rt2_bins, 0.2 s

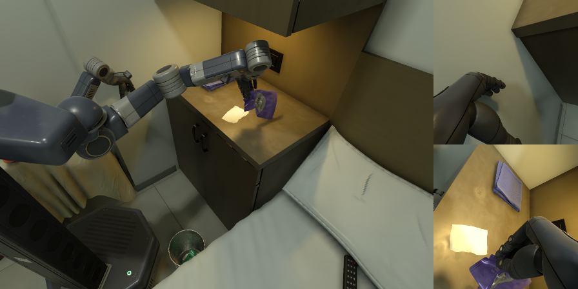R 427 -634 931, 14 -23 -96, 86 51 0, 0, tips 15 38 125, 22 48 125, 4 47 125, -12 47 122, -27 49 109. L 530 -76 798, 0 0 -100, -100 0 0, 96, tips 15 12 123, 21 -106 124, 4 -106 125, -13 -107 122, -28 -104 102. Camera -321 -631 1417, 69 10 -72, 14 -99 0

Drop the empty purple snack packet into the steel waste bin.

0 120 133 134 128 128 116 255 128 128 128 128 128 128 128 128 128 128 128 128 128 128 128 128 128 128 128 128 128 0 128 128 128 128 128 128 128 128 128 128 128 128 128 128 128
